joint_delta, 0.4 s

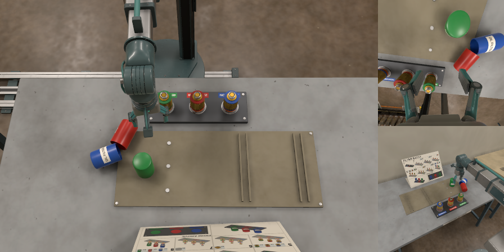R joints -3 94 86 85 0 -95 -7, 677 32 152, -1 0 -100, 17 -99 0, 77. Torso joints 698. Base. Camera 1167 167 1167, -42 -2 -91, 0 100 -2

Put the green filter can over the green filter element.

R524483546546498519476500 B500500500
